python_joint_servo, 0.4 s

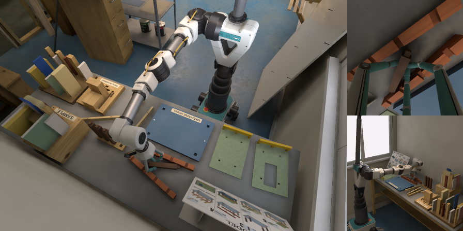R joints 91 6 -68 21 -102 91 -3, 774 -51 22, -4 17 -98, -96 -28 -1, 16, tips 0 -25 199, 10 6 197, 0 7 198. Torso joints 250. Base. Camera 945 200 927, -43 -30 -85, -51 86 -5
arm.servo_j([1.589, 0.110, -1.196, 0.367, -1.776, 1.592, -0.051])
arm.gripper.move(0.016)
arm.move_thumb(0.000, -0.025, 0.199)
arm.move_index(0.010, 0.006, 0.197)
arm.move_middle(0.000, 0.007, 0.198)
torso.move(0.250)
base.move(0.000, 0.000, 0.000)

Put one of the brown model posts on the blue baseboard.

arm.servo_j([1.699, 0.140, -1.185, 0.441, -1.748, 1.720, 0.013])
arm.gripper.move(0.001)
arm.move_thumb(0.000, -0.008, 0.195)
arm.move_index(0.002, -0.002, 0.193)
arm.move_middle(0.008, -0.011, 0.191)
